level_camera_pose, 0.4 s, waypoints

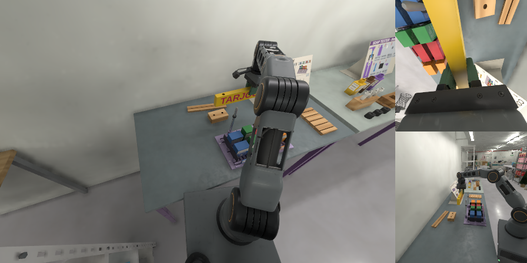R 269 441 604, -1 100 0, -34 0 94, 24. Base. Camera 709, 0 79 61, 100 0 0
R567610401499600500466500594024 B500500500

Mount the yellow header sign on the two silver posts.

R582603396499600500466500594015
